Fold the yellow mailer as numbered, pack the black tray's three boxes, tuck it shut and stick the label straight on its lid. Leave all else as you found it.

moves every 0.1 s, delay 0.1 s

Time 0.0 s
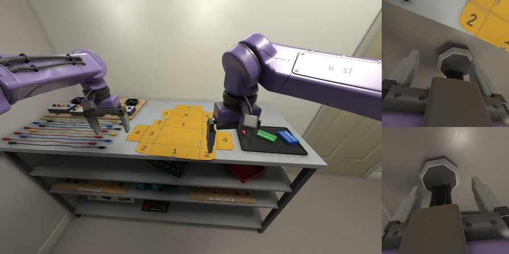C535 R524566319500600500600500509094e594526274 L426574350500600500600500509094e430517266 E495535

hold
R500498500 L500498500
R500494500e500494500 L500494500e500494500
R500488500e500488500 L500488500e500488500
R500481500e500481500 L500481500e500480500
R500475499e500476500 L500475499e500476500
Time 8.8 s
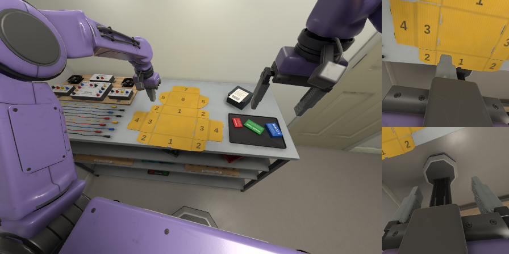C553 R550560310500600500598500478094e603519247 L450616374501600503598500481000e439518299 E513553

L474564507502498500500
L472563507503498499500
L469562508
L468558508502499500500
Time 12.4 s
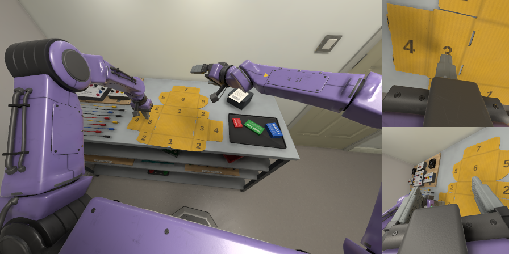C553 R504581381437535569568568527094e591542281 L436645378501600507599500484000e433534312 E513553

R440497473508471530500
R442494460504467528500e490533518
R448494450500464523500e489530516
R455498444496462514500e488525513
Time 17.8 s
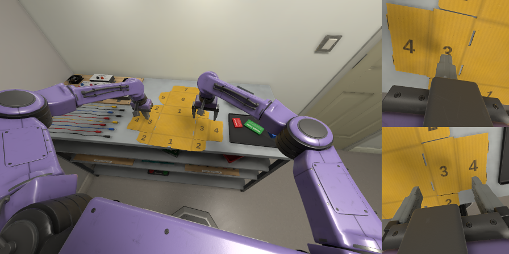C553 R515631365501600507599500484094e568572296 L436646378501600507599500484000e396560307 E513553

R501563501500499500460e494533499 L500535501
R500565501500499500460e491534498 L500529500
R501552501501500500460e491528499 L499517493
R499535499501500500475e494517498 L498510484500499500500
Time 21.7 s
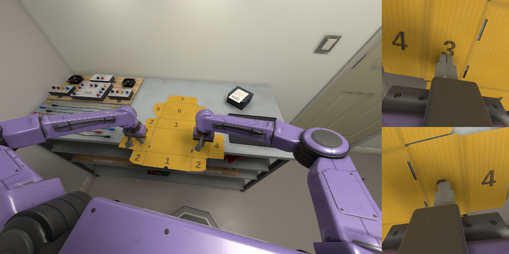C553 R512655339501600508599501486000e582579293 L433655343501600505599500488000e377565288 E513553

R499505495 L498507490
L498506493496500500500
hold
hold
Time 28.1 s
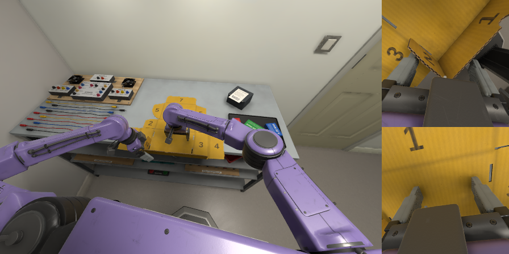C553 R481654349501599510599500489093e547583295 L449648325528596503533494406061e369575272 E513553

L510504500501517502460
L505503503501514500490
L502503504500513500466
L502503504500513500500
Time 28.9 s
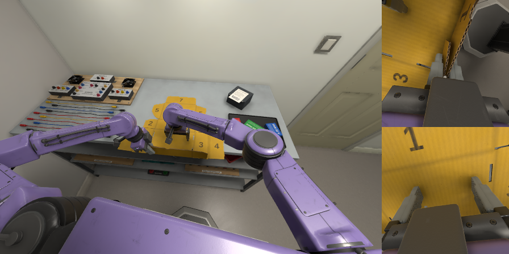C553 R481654349501599511599500490093e547583295 L451648326527596498506496400013e372574279 E513553

R500512500
R501512500
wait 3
L496491500498492498540
L490479499497484495540
L483465500496479493540
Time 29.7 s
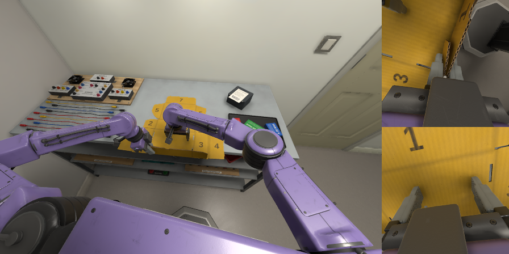C553 R481654349501599510599500490093e547583295 L450646325529596499513495401047e370574275 E513553

L480459501495477492540
L481460508494479491538
L481464516492480490464
L482474527490482489500
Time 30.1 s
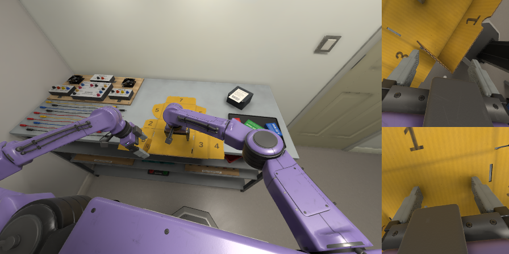C553 R481654349501599511599500490093e547583295 L444632327539592502536487408088e367577264 E513553

L483485535488484487500
L485493542486485486500
L485497545486486486500
L485499546486486486500
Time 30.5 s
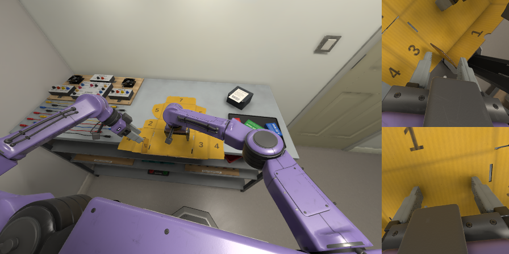C553 R481654349501599511599500490093e547583295 L439628337551586497547469417049e368575269 E513553

R500510499501500500500 L484501545486486486500
R500498494505500499500 L484504545486486486500
R500486485509499499500 L484506545486486486500
R501484468513499499500e529478506 L484509544487486486500
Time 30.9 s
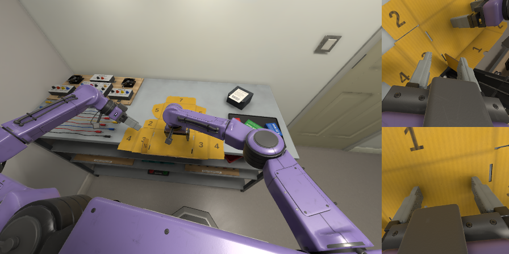C553 R481654347501599513599500490093e550581295 L434628352565575493552448433049e372572279 E513553

R502486455515500498500e528477504 L485510543487486486500
R503498448515500499500e521482502 L485511542487486486500
R502507452514500499500 L486513542487486486500
R502515467509500499500 L489519538486486487500
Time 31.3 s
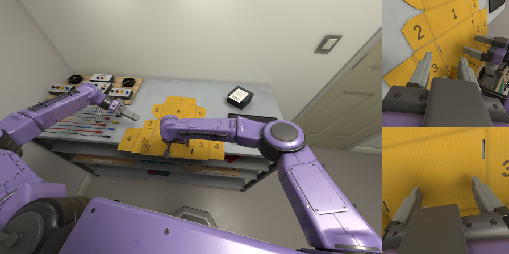C553 R481650332503595532600500490093e558573297 L428631368579560493551428453049e379572293 E513553

R501517483 L493525531486486487500
R501513494 L502531518487487488500
R501508498 L510533508489488489500
L521526500492492492500
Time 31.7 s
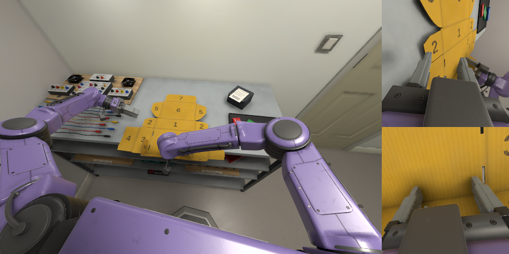C553 R482654327504593536599500490093e557573296 L427640376588547497545415473049e388579301 E513553

L529516497495495495500
L535506496
L535501495
R500501500 L526499497
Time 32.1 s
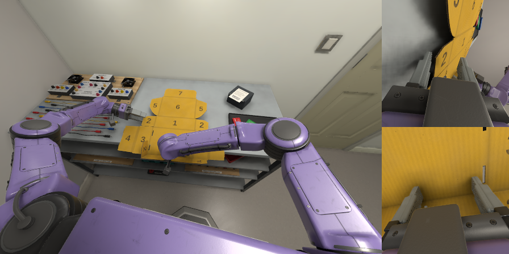C553 R482654327503593536599500490093e557573296 L436644375590543499542412479049e388580302 E513553

R500499501 L514499498500499500460
R500489507498500500500e502499500 L505500499500500500460
R500479515496500500500e503497500 L501501499501500500465e498503497
R500479528492500501500e501500500 L500502499507500501500
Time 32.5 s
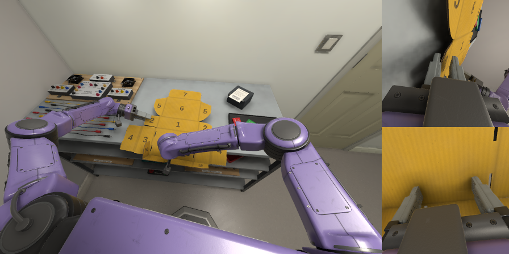C553 R482652329504594534599500490093e558573296 L441644375590543499542412478002e388580301 E513553

R499485539489500501500e494507499 L500505497513499501500
R499490547487500502500e482513500 L500506497518499502500
R499495547486500502500e475516498 L500507497518499502500
R500506534488500502500e477517497 L500506499514499502500
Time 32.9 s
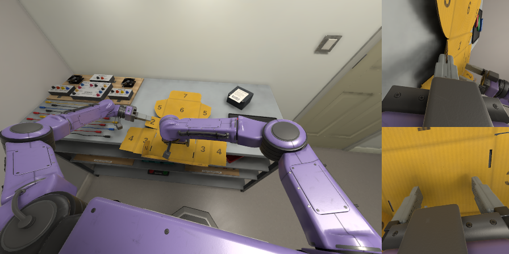C553 R481648343502598520599500490093e554577296 L441646374590544507543417465002e384580297 E513553

R500518518491500501500e483518495
R500526506
R501526503 L501506501
R500519501
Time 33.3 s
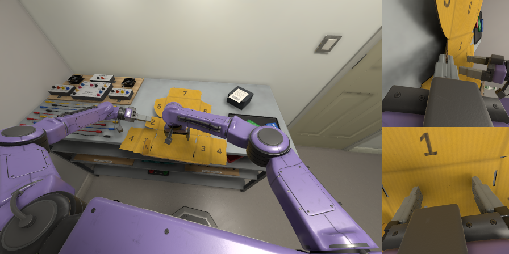C553 R481653348501599512599500490093e548582295 L441645374590543510543418461002e383580296 E513553

hold
hold
hold
L502504501498504501518
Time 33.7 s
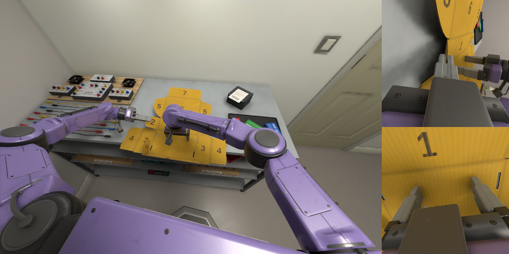C553 R481654349501599513600500490093e548582296 L441645374590543510543419461002e383580297 E513553

L503501500496507501500
R500512501 L503500499496507501500
L502498501498504501500
L504502501
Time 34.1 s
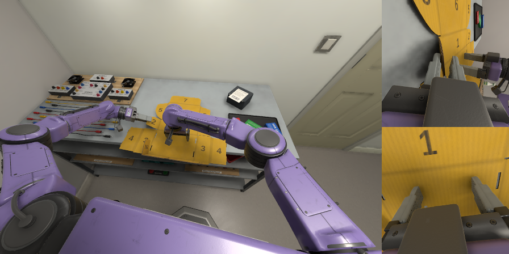C553 R481654348501599512600500490093e548582296 L442645373590544503541418461020e385581299 E513553

L509506501
L512508501
L513508501
L509506501
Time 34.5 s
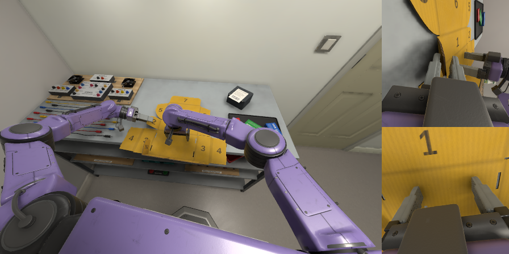C553 R481654348501599512600500490093e548582296 L444646373590544503542418461020e385581300 E513553

hold
hold
R500512501 L504503502500501499490
L504503502500501499490
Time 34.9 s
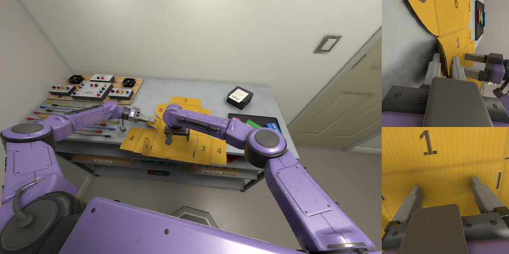C553 R481654349501599512599500490093e548582296 L445647373589545504542418461014e386581300 E513553

L506502501500501499493
R500512501 L506501501499501499494
L507501501500502499495
hold
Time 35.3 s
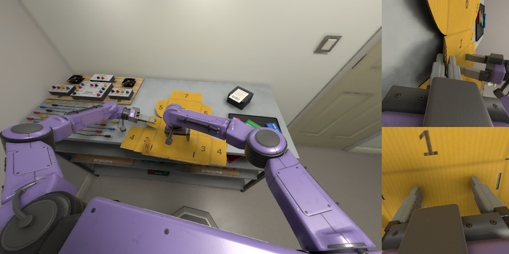C553 R482654349501599512599500489093e548582296 L445647373589544504543418462008e386581300 E513553

L506501501502503500500
L505501500504502501500
L505500500
hold
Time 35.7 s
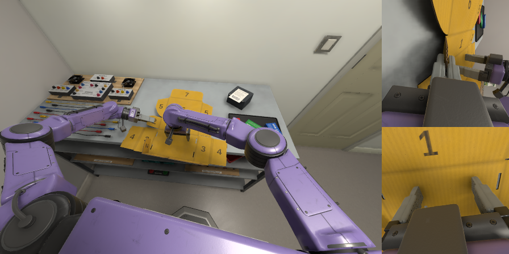C553 R482654349501599512599500488093e548582296 L446647373589545506543419461007e385580299 E513553

L504501500
hold
hold
R500505500 L502501501501501500500
R500498501500498500500 L501500501500500500500
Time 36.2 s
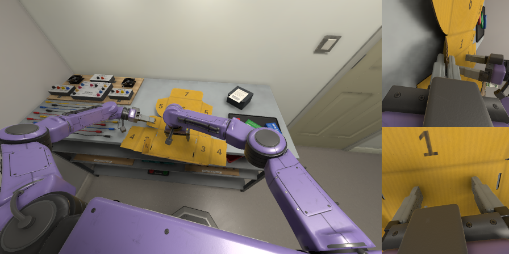C553 R482654349501599512599500488093e548582296 L445647373589545506544419461007e384580298 E513553

R500496501 L498499501500499500500
R499495502 L495499501501498500500
R499496501 L489499500501495500500
L485500499501494500500
